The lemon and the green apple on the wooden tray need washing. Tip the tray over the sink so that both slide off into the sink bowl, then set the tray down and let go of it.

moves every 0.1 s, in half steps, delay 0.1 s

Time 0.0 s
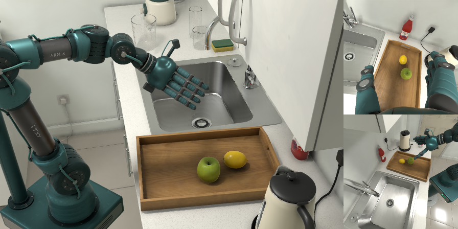C538 R509694535578563507531472409126t500424645i535574647m512574647r488574647l465574647

hold
Ri500503499l500503499
Ri500511495l500511495
Ri500517491l500517491
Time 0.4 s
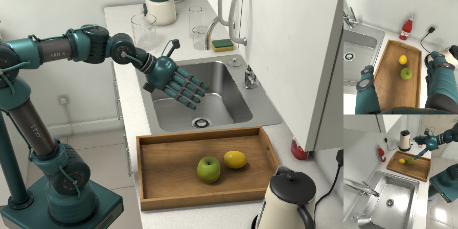C538 R509694535578563507531472409126t500424645i535575646m512574647r488574647l465575646

Ri500521487l500521487
Ri500516489l500516489
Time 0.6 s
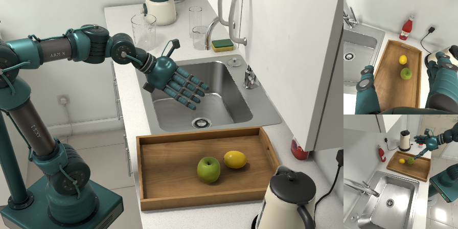C538 R509694535578563507531472409126t500424645i535586641m512574647r488574647l465586641

Ri500511492l500511492
Ri500507495l500507495
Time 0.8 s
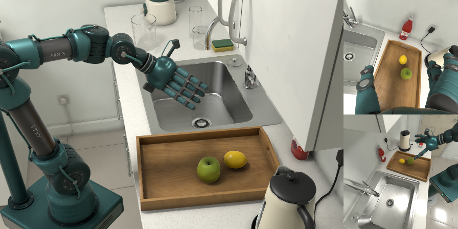C538 R509694535578563507531471409126t500424644i535596634m512574647r488574647l465596634

hold
Ri500502498l500502498
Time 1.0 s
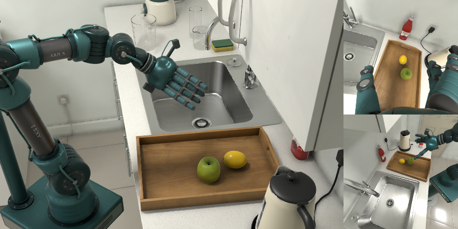C538 R509694535578563507531471409126t500424644i535601630m512574647r488574647l465601630

R498502506496496500500t500504500m500496500r500496500
R495504516492488500500t500507500m500493500r500493500
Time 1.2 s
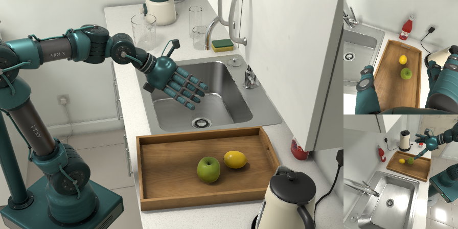C538 R509694535578563507531471409126t500424644i535601630m512574647r488574647l465601630

R491510528484478499500t500510500m500490500r500490500
R488514537476470499500t500510500m500490500r500490500
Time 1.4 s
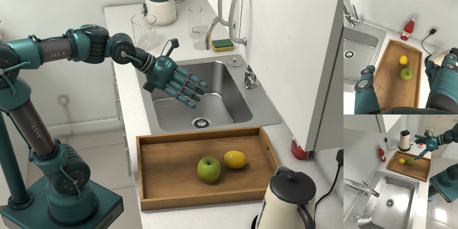C538 R509695537577563509536468412121t500429645i535598633m512568647r488568647l465598633

R490522540464462500500t500509499m500490499r500490499
R492530538452454500500t500508499m500490499r500490499
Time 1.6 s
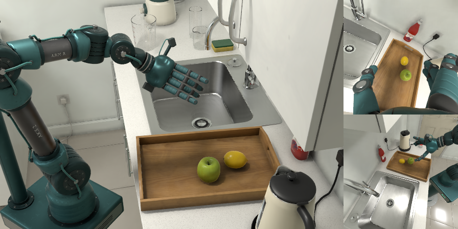C538 R507696541577563511545460420108t500435645i535598633m512561647r488561647l465598633

R496538532444446499500t500507500m500490500r500490500
R501542528438442499500t500507499m500489500r500489500
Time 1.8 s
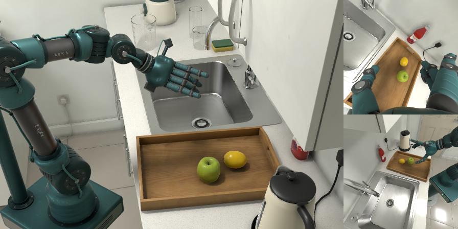C538 R507700545575565512557446437098t500439645i535598633m512555646r488555646l465598633

R503542522436440499500t500507499m500489500r500489500
R503540518434440499500t500508499m500488500r500488500
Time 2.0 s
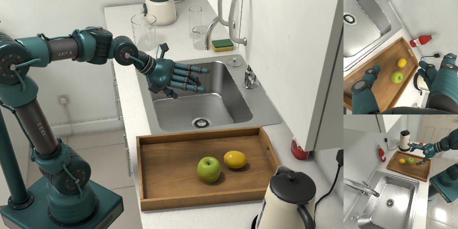C538 R507704548573567513567435464088t500442645i535598633m512548647r488548647l465598633

R505536514436440499500t500509500m500488500r500488500
R505536514436438499500t500510500m500488500r500488500
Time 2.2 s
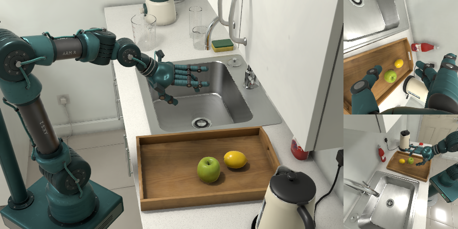C538 R507708549571570512571429494078t500446644i535598633m512542647r488542647l465598633

R505536512438438499500t500510500m500488500r500488500
R505538514438438499500t500511500m500488500r500488500
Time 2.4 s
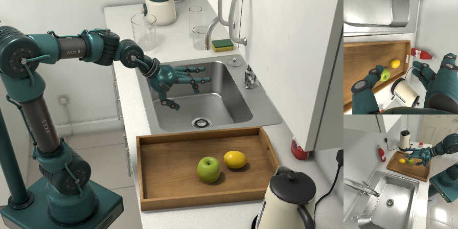C538 R508712551569572511568431525066t500450645i535598633m512534647r488534647l465598633

R507538514440436501500t500511500m500489500r500489500
R507542514440434501500t500510500m500495500r500495500
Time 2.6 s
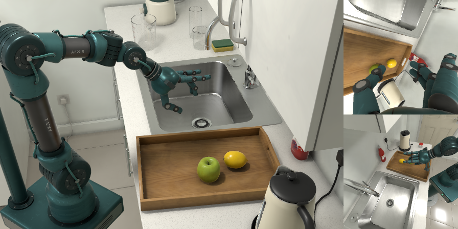C538 R508716552567574510559439553054t500455645i535598633m512527647r488527647l465598633

R505546514442434501500t500511500m500496500r500496500
R505554516444434501500t500512500
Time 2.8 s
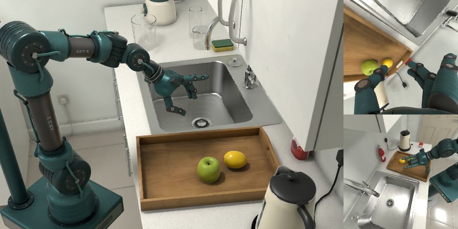C538 R509720554564576510544453576045t500461645i535598633m512524647r488524647l465598633

R505558516448438501500t500512500
R505564516454444502500t500502500
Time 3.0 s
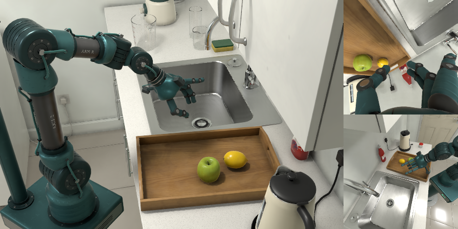C538 R509726555562578509525470592038t500466645i535598633m512522647r488522647l465598633

R503568516462452504500t500508498i500503497m500493498r500493498l500503497
R503566514470462505500t500502500i500505496m500500501r500499500l500505496
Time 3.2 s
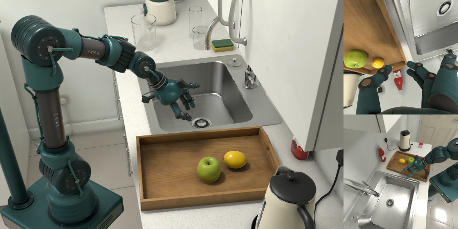C538 R510732557560580508507485599034t500469645i535598633m512522647r488522647l465598633

R503558512478472505500t500505500m500501500r500501500
R502548510486482503500t500501500m500502501r500502501
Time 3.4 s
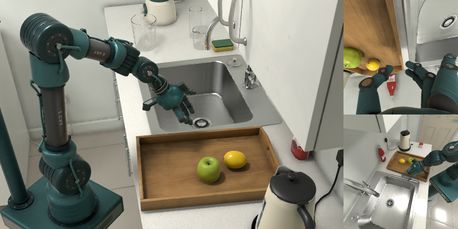C538 R510739558557582507495495600029t500472644i535599633m512520646r488519646l465599633

R502536506492490502500t500509498i500501499m500494498r500495499l500501499
R504524502496496502500t500501500i500502498m500501500r500501500l500502498
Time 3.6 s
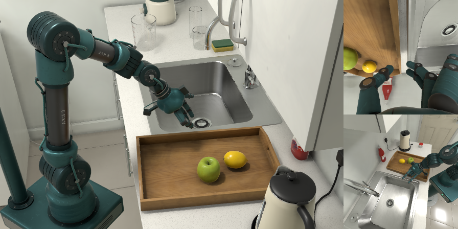C538 R510744559556582507489499599030t500473644i535601631m512521647r488521646l465601631

R504512498t500502500m500500499r500500499
R502506498i500503497m500504501r500504501l500503497
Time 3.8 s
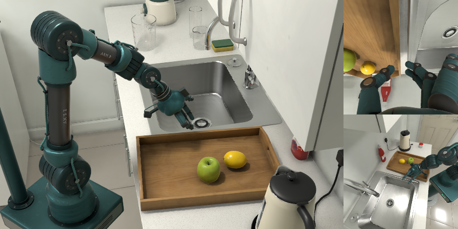C538 R511746559556583506488500599025t500476644i535600631m512519646r488519646l465600631

hold
Ri500503497l500503497
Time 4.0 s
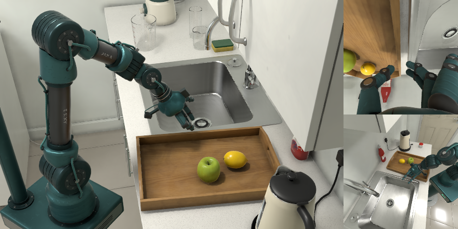C538 R511746559556583506488500599027t500475644i535600631m512521646r488521646l465600631

Ri500504497
R504504500
R518516495500502500500i500502498
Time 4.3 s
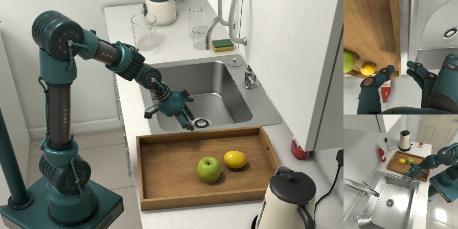C538 R511746559556583506488500599028t500476644i535601631m512522647r488522647l465600631

R532530494
R538544496500502500500
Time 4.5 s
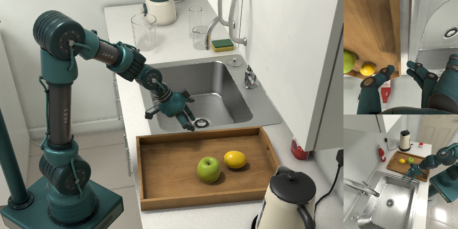C538 R512747559556583506489500599028t500476644i535603629m512522647r488522647l465600631

R536548500t500501501m500498500r500498500l500503498
R530544501t500504501m500495500r500495500
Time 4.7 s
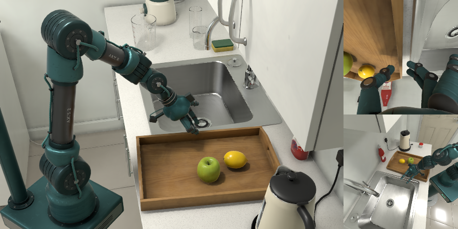C538 R516751558555583506490500599028t500476644i535603629m512522647r488522647l465600631

R524536503t500504500m500495500r500495500
R518526503t500505500m500495500r500495500
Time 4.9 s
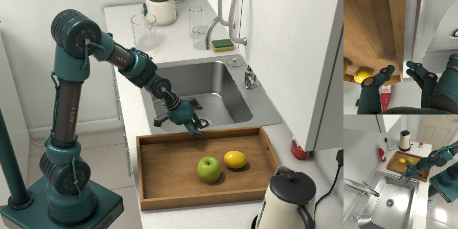C538 R519756559555583505490500599026t500476644i535603629m512520647r488520647l465601630

R512516501t500506500m500495500r500495500
R506508500m500495500r500495500
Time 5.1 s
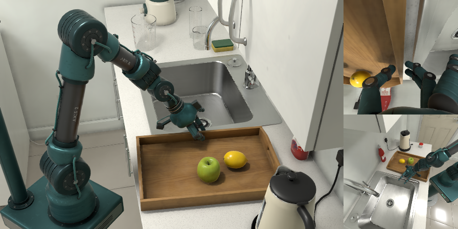C538 R521759559556583505490500599020t500479645i535603629m512517647r488517647l465602629

Rt500505500m500495500r500494500
Rt500505500m500495500r500494500
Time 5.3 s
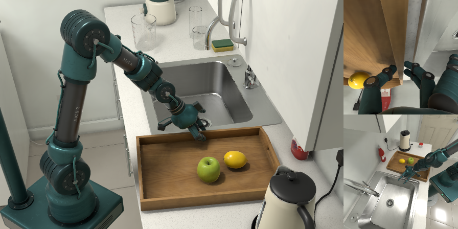C538 R522760559556583506490500599014t500482645i535603629m512514647r488514647l465602629

Rt500505500m500494500r500494500
Rt500505500m500500499r500500499
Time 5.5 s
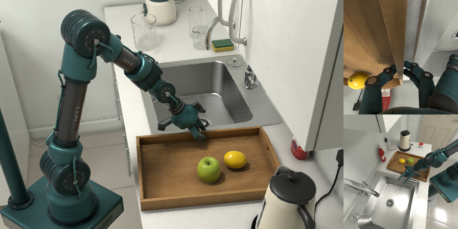C538 R522760559556583506490500599010t500484645i535603629m512512647r488512647l465603629

Rt500506497i500499501m500494497r500493497l500499501
Rt500516492i500495504m500485493r500484493l500495504
Rt500525485i500494505m500477489r500476488l500494505
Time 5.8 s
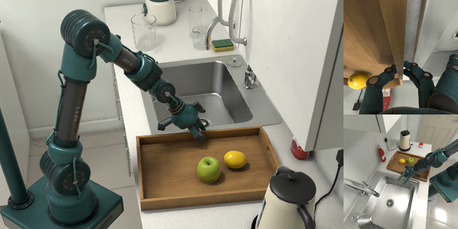C538 R522760559556583506490500599008t500486645i535603629m512512647r488512647l465602629

Rt500527484i500494505m500476488r500475487l500494505
Ri500494505l500494505
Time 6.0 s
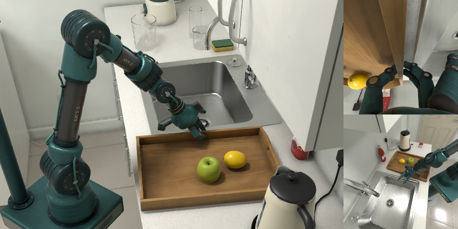C538 R522760559556583506490500599005t500487644i535599632m512510646r488510647l465599632

Ri500494505l500494505
Ri500493505l500493505
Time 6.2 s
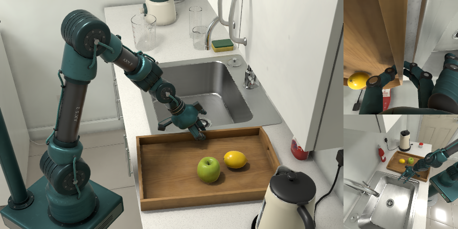C538 R522760559556583506490500599005t500487644i535596635m512510646r488510647l465596635

Ri500493504l500493504
hold
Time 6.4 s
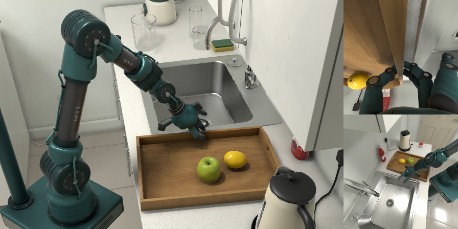C538 R522760559556583506490500599005t500487644i535592638m512510646r488510647l465592638

Ri500495503l500495503
Ri500493504l500493504
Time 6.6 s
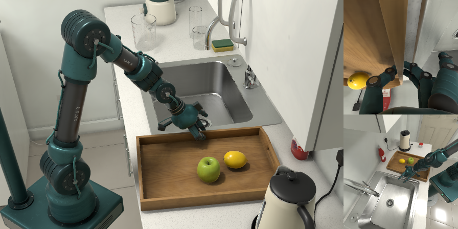C538 R522760559556583506490500599005t500487644i535587640m512510646r488510647l465587640

hold
R498492498502500500500
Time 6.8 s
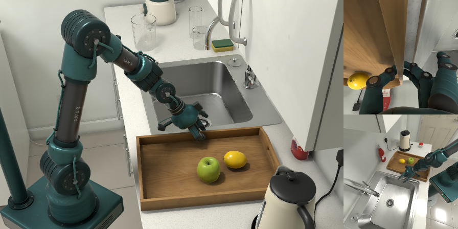C538 R522760559556583506490500599005t500487644i535583643m512510646r488510647l465583643

R498480498508500500500
R500458500516500501500
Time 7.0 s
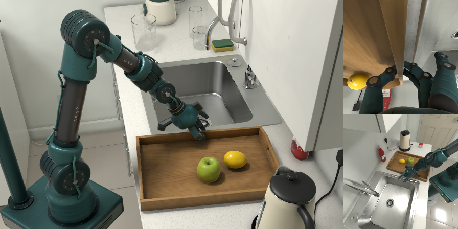C538 R522760559555583507489499599005t500487644i535581644m512510646r488510647l465581644

R500436500522500501500i500498501l500498501
R500418502530500503500
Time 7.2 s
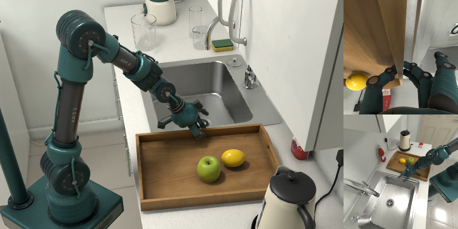C538 R522755559555583512490493599004t500487644i535581644m512510646r488510647l465581644

R498406502534500504500
R500406504536500502500
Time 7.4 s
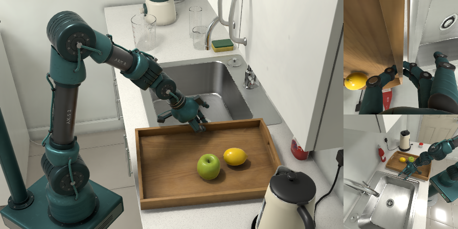C538 R522747559554582521490482598004t500487644i535580645m512509646r488510647l465579645

R500414504534500502500
R500430504530500503500
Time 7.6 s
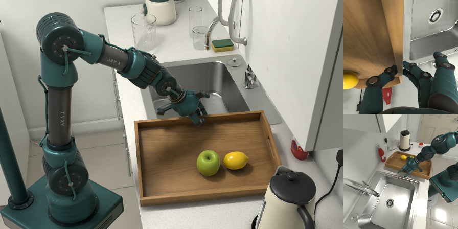C538 R522738559553579530490470595004t500486644i535579645m512509646r488509647l465579645

R500438506524500501500
R498458506516500501500
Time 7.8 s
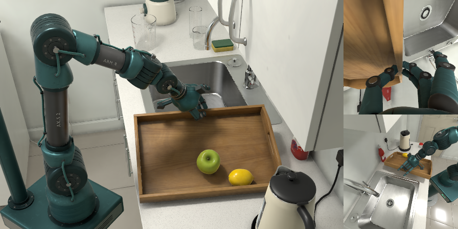C538 R522732560552576538491461592004t500486644i535579645m512509646r488509646l465579645

hold
hold
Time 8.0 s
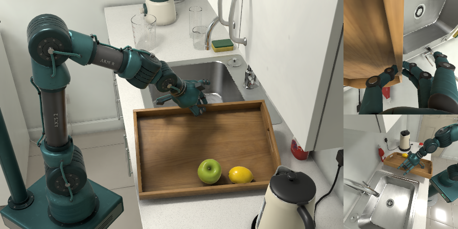C538 R521728560552575541491457590004t500486644i535579645m512509646r488509646l465579645

R500498502
hold
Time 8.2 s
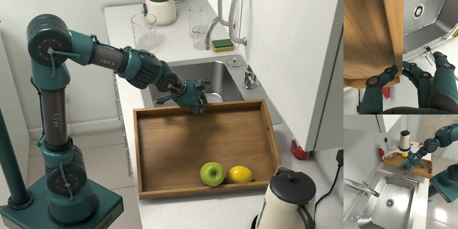C538 R521728560552575542491456590004t500486644i535579645m512509646r488509646l465579645

R500494500502500500500
R500486502506500500500
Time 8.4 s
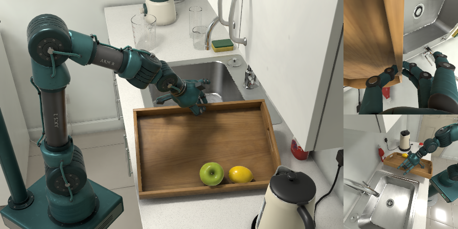C538 R521728561552575542491456589004t500486644i535579645m512509646r488509646l465579645

R498474504510500500500m500479489r500477488
R498456508514502503500
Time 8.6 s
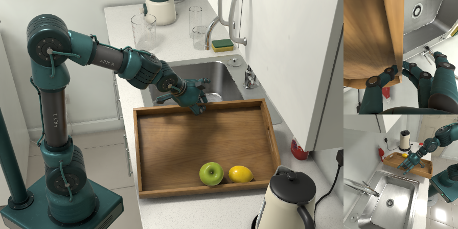C538 R521726561552574544491454588004t500486644i535579645m512509646r488509646l465579645

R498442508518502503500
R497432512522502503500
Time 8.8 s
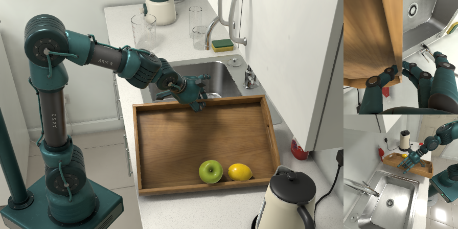C538 R521722561551572547492450586004t500486644i535579645m512508646r488509646l465579645

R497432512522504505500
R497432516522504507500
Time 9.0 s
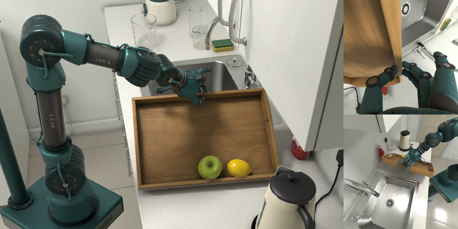C538 R521715563551569552493443582005t500486644i535579645m512508646r488509646l465579645

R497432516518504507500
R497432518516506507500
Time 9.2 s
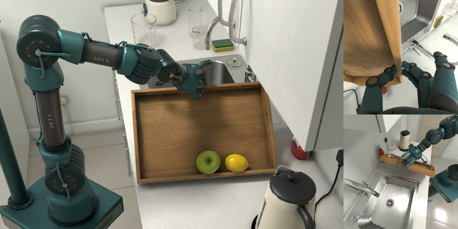C538 R521709564550566556496437578005t500485644i535579645m512508646r488508646l465579645

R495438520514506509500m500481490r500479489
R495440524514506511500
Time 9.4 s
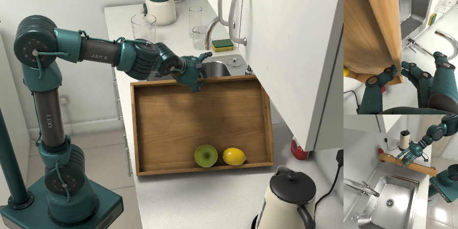C538 R520703566550565558500433574005t500484644i535579645m512508645r488507646l465579645

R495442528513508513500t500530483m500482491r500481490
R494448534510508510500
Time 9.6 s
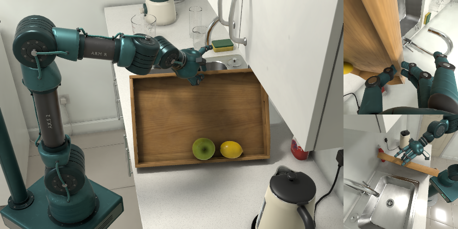C538 R520697569548564560504430571005t500483645i535579645m512507645r488506645l465579645

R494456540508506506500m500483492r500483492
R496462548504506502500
